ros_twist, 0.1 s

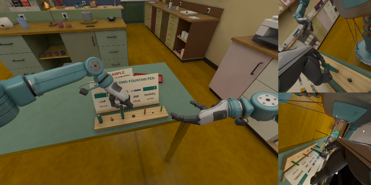R 414 -214 160, 76 48 -44, -53 85 0, 96, tips 15 -12 123, 21 104 125, 4 106 126. L 497 38 95, 0 1 -100, 33 94 1, 10, tips 18 -29 106, 18 -65 108, 7 -43 69. Base. Head -6 43. Camera 147 -8 519, 73 -7 -68, -10 -99 0

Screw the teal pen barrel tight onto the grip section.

right_twist: {linear: {x: 0.000, y: 0.000, z: 0.000}, angular: {x: 0.00, y: 0.00, z: 0.00}}
right_gripper: {position: 0.096}
right_thumb: {thumb_x: 0.000, thumb_y: 0.000, thumb_z: 0.000}
right_index: {index_x: 0.000, index_y: 0.000, index_z: 0.000}
right_middle: {middle_x: 0.000, middle_y: 0.000, middle_z: 0.000}
left_twist: {linear: {x: 0.001, y: 0.005, z: -0.002}, angular: {x: 0.01, y: 0.01, z: 1.62}}
left_gripper: {position: 0.010}
left_thumb: {thumb_x: 0.000, thumb_y: 0.000, thumb_z: 0.000}
left_index: {index_x: 0.000, index_y: 0.000, index_z: 0.000}
left_middle: {middle_x: 0.000, middle_y: -0.002, middle_z: 0.009}
cmd_vel: {linear: {x: 0.000, y: 0.000}, angular: {z: 0.00}}
head: {pan: 0.00, tilt: 0.00}
